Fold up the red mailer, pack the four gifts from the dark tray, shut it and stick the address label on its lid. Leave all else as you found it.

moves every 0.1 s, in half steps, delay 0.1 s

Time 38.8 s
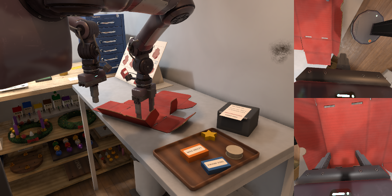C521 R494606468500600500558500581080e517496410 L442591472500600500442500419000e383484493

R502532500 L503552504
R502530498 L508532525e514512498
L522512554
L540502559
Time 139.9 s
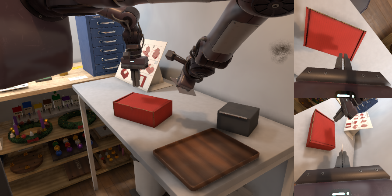C521 R525561453482548586540423551000e540488328 L485578491501600501407500536000e416477483

R391512559
R397514557504498497500e510530600
R412522549504498497500e503532593
R432528536e497530577
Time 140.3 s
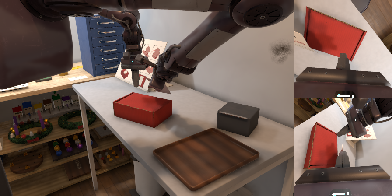C521 R499565468481545587536421549000e544495352 L485578491501600501407500536000e416477483

R462518517
hold
hold
hold
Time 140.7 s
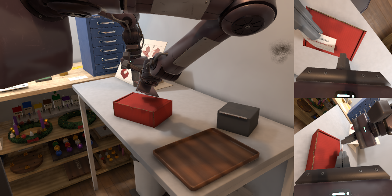C521 R492569471481545587536420549000e543498357 L485578491501600501407500536000e416477483

hold
hold
L494500501
L492500503
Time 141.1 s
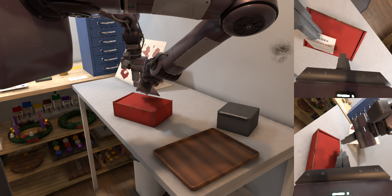C521 R493568471481545587536420549000e543498357 L485578491501600501407500536000e416477483

hold
hold
hold
R491526491
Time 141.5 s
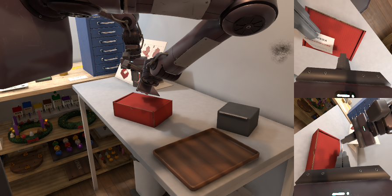C521 R493568471481545587536420549000e543498357 L484578492501600501407500536000e416477483

R483552482
R481558478
R486548484 L501500494500504500500
R488538487 L521510475500516500500
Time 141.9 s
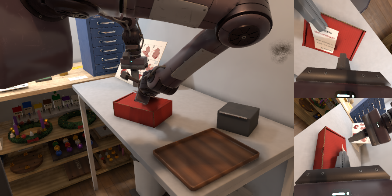C521 R490580468481545587536420549000e542504358 L484578491501600501407500537000e416477483

R490528489e494514517 L543522458500528500500
R493518491 L548532453502534500500
R499510496 L541536460502530500500
L523534477500518500500
